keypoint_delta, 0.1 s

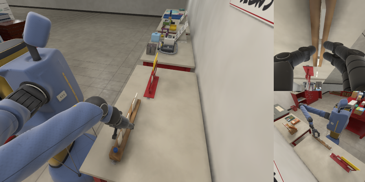R -65 665 511, 12 87 48, -97 0 25, 17, tips 0 -20 176, 15 19 177, -15 20 177. Camera 1611, 1 62 78, 100 -2 0

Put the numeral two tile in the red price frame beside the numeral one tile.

R500528497495499500506499498t500503501i500497501m500496501
